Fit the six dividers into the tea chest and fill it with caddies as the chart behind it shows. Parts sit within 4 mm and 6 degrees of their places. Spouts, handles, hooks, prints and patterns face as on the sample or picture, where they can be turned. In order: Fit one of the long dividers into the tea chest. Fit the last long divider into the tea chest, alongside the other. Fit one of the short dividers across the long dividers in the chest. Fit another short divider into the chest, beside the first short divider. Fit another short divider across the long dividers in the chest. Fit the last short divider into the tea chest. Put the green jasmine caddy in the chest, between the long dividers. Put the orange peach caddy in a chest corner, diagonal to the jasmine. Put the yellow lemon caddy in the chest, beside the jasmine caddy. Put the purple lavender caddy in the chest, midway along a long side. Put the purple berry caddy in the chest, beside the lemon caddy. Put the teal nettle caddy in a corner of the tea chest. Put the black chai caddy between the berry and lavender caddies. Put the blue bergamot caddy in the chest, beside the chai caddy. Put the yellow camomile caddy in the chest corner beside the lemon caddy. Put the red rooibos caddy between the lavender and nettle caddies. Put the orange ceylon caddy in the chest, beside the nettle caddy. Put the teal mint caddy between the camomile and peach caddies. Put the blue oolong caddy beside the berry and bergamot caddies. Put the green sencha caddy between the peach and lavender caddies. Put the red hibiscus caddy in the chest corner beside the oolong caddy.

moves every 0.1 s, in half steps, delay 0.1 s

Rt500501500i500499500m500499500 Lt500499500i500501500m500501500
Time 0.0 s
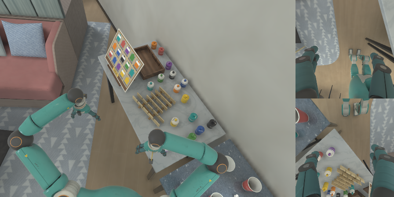C558 R524734311499600501401499513126t500425646i512574647m488574647e594695291 L431738362501600500599499487126t500575645i512426647m488426647e377700313

Rt500509500i500491500m500491500 Lt500491500i500509500m500509500
R500498500t500512500i500488500m500488500 L500498500t500488500i500512500m500512500
Rt500511500i500489500m500489500 Lt500489500i500511500m500511500
R500498500t500508499i500490499m500490499 L500498500t500491500i500511500m500511500
Rt500507500i500489500m500489500 Lt500493500i500511500m500511500
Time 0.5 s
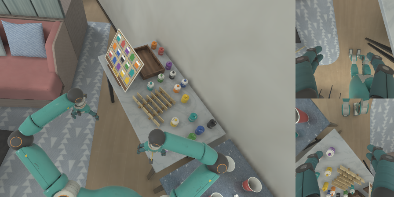C558 R524733311499600501401499513109t500436646i512562647m488562647e594695291 L431738362501600500599499487110t500564646i512437647m488437647e377700313

Rt500506500i500489500m500489500 Lt500494500i500511500m500511500
Rt500506500i500488500m500488500 Lt500494500i500511500m500511500
Rt500507500i500489500m500489500 Lt500494500i500511500m500511500
Rt500507500i500489500m500489500 Lt500493500i500511500m500511500
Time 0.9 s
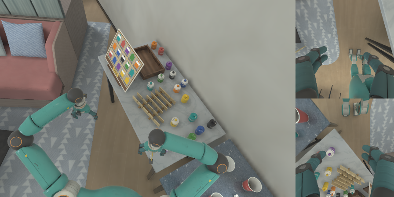C558 R524733311499600501401499513089t500444646i512550647m488550647e594695291 L431738362501600500599499487090t500556646i512449647m488449647e377700313

R500492500t500508500i500488500m500488500e500504509 L500492500t500492500i500511500m500511500e500504504
R499480498t500509500i500488500m500488500e497504519 L500480500t500491500i500512500m500512500e498504510
R499470498t500509500i500488500m500488500e496496521 L500466500502500499500t500491500i500512500m500512500e499494512
R500458500502500499500t500509500i500488500m500488500e495484518 L500456500t500491500i500512500m500512500e501482508
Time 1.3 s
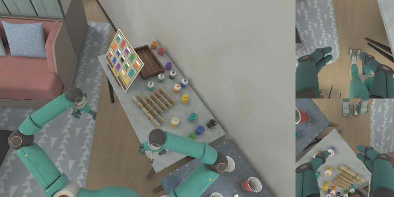C558 R524731311499600501401499513067t500452646i512537647m488537647e593695293 L430736361501600500599499487068t500548646i512462647m488462647e377701314

R500448500t500509500i500488500m500488500e491478515 L501446497t500491500i500513500m500513500e506476508
R499446498t500512500i500494500m500494500e490476513 L501444497t500489500i500506500m500506500e508474507
R499454498t500512500i500494500m500494500e494474507 L500454500t500488500i500506500m500506500e504472505
R500458500t500512500e496468502 L500458500t500487500i500504500m500504500e503468501
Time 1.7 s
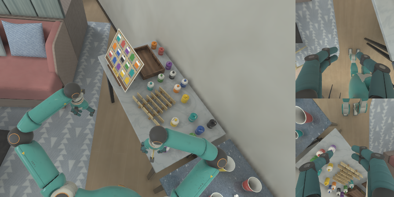C558 R524721311500600502401499513043t500464646i512524647m488524647e592691296 L431725361501600501599499487044t500537646i512476647m488476647e378696316

R500458500t500502499e497466499 L500458500503500501500t500497499i500502499m500502499e504464498
R499460498502500499500t500506498i500493498m500493498e497466497 L499458498t500494498i500507498m500507498e503464497
R501462497t500511496i500490497m500490497e497468497 L499462498t500489496i500510497m500510497e503466497
R501460497t500503500i500501500m500501500e498466496 L499458498t500497500i500500501m500500501e505464498
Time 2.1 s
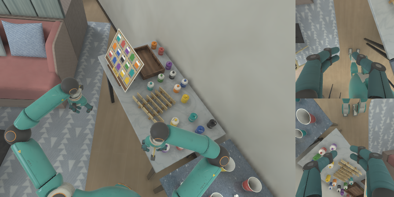C558 R523711310500600502401499513031t500472645i512520647m488520647e591684296 L430716361501600502599499487031t500527645i512479646m488479646e378689315

R500456500t500502501i500504501m500504501e497462493 L502456499t500498501i500497501m500497501e505458496
R500454500t500499501i500502501m500502501e496458491 L502454499t500499501i500499501m500499501e506456493
R499454498t500501501i500503501m500503501e495458489 L500452500t500500501i500497500m500497500e507454490
R499454498e495458485 L500454500e508454488
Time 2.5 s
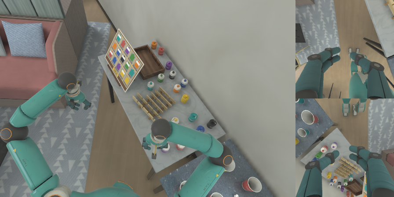C558 R524702310500600502401500513024t500478645i512519646m488519646e590676295 L430706361501600502599499487024t500522645i512481646m488481646e380680315

R500464500e496468486 L500462500e507462490
R501474502i500501500m500501500e495478489 L500474500e507474492
R501474502e495476485 L501476502e508470488
R500478504500500500500e495476478 L500482504500500500500e511468484
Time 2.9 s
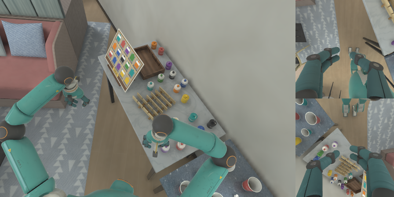C558 R523695310500600502401500513024t500479645i512520647m488520647e589669292 L430698360501600501599499487025t500522645i512480646m488480646e382672313

R501496506496500502500e496498491 L500500504496500502500e513490494
R501506506e497510503 L501508506e508506503
hold
L501498502
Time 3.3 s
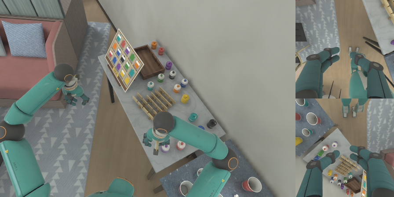C558 R524691311499600501401499512024t500479645i512520647m488520647e588667290 L430696361501600500599499487025t500522646i512479646m488479646e384669311

R500488496502500499500
hold
R499498498 E506507
E525528
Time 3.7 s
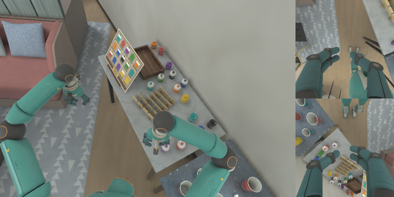C558 R524692311499600500401499513024t500479645i512520647m488520647e588667291 L431697362501600500599499488025t500522646i512479646m488479646e384669312

E549554
E564570
E559564
hold
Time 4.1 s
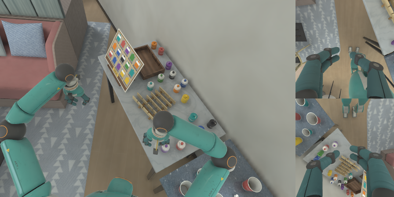C558 R524692311500600500401499513024t500479645i512520647m488520647e588667291 L431697362501600500599499488025t500522646i512479646m488479646e384669312

hold
hold
hold
hold
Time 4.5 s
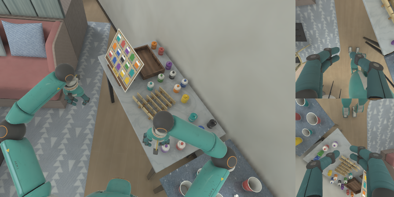C558 R524692311500600500401499513024t500479645i512520647m488520647e588667291 L431697362501600500599499488025t500522646i512479646m488479646e384669312

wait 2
B501501500
B506505500
B515511500
B524518500
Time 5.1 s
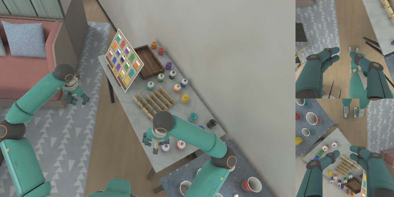C558 R523692312499600501401499513024t500479645i512520647m488520647e587667292 L430696362500600501599500488025t500522646i512479646m488479646e383669313

L495504509498500498500 B532523500
B539528501
B543532501
B546534501
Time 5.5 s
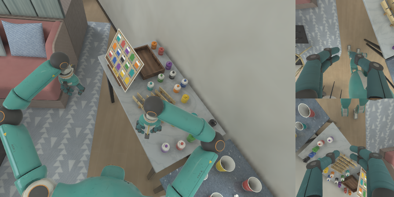C558 R515692326499600501401499513024t500479645i512520647m488520647e580667306 L422697376501600500599499488025t500522646i512479646m488479646e376669326

B547535500
B547535500
B545533500
B541530501
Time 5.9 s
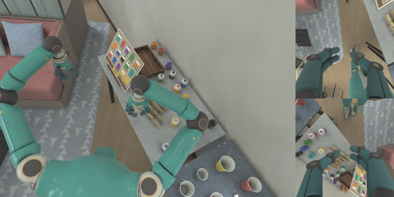C558 R503692348500600501401499512024t500479645i512520647m488520647e567667328 L410697398501600500599499488025t500522646i512479646m488479646e363669348

B535526501
B528521500
B520515500
B512509500
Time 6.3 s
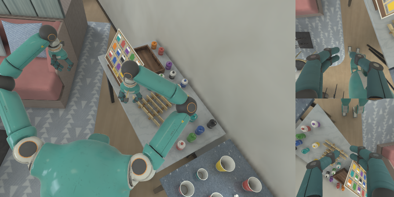C558 R492692367500600500401500512024t500479645i512520647m488520647e558667345 L399697417501600499599499488025t500522646i512479646m488479646e354669365

B505503499
B504502493
B508504483
B514508472
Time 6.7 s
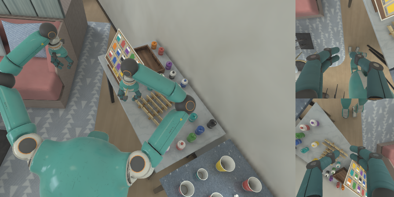C558 R492692368500600501401499513024t500479645i512520647m488520647e556667348 L399696419501600500599499487025t500522646i512479646m488479646e352669370

B521511462
B526513453
B531515445
B534516438
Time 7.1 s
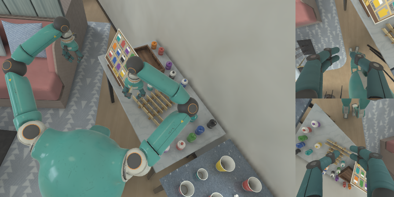C558 R499692373500600501403499525024t500479645i512520647m488520647e559667345 L413697435501600499597499475025t500522646i512479646m488479646e359669388

B538518432
B541519426
B543520422
B544520420
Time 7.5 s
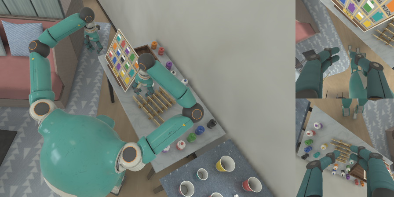C558 R511692378500600501411499545024t500479645i512520647m488520647e564667339 L440697457501600499589499455025t500522646i512479646m488479646e376669421

B545521419
B545520419
B544520420
B542519423
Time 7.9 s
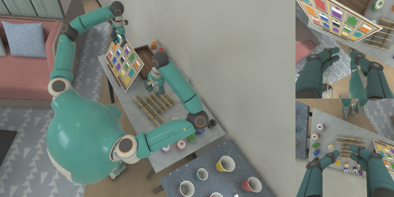C558 R526692381500600501424499565024t500479645i512520647m488520647e568667330 L476697475501600499576499435025t500522646i512479646m488479646e405669455

B540519427
B537517432
B533516439
B529514447
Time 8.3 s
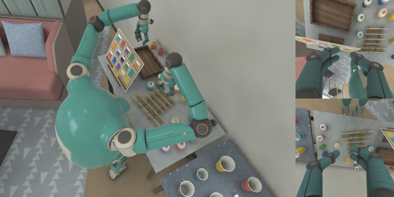C558 R540692381500600501440499580024t500479645i512520647m488520647e570667321 L511697483500600499560499420025t500522646i512479646m488479646e439669479

B524512455
B519510464
B514507474
B508504484
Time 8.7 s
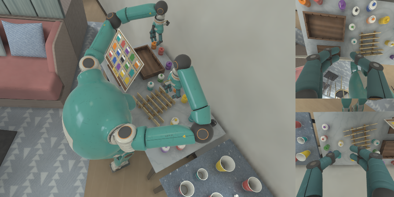C558 R547692379500600501449499586024t500479645i512520647m488520647e570667316 L530697484500600499551499414025t500522646i512479646m488479646e462669490

hold
hold
hold
R500500500
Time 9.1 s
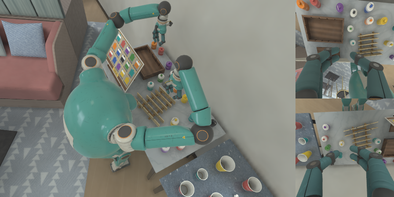C558 R548692378500600501452499588024t500479645i512520647m488520647e570667314 L534696483500600499548499412025t500522646i512479646m488479646e467669492

hold
hold
hold
hold
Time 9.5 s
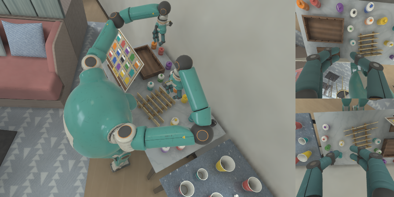C558 R549692378500600501452499588024t500479645i512520647m488520647e570667315 L535697483500600499548499412025t500522646i512479646m488479646e467669492

L500500500e496490498
Le489474494
Le484464491
Le482462490
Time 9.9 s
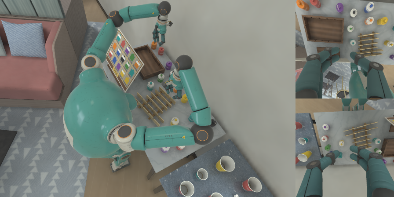C558 R549692378500600501452499588024t500479645i512520647m488520647e570667314 L535697483500600499548499412025t500522646i512479646m488479646e466667491

L497502501e485462490
Le483464489
Le488460484
L500500500e491464484
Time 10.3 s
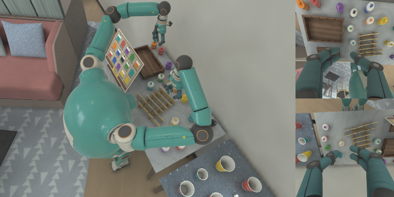C558 R549692378500600501452499588024t500479645i512520647m488520647e570667315 L535697483501600499548499412025t500522646i512479646m488479646e462659489

Le494462481
Le496466482
L499502502e493468483
L499498502500500500500e495464479
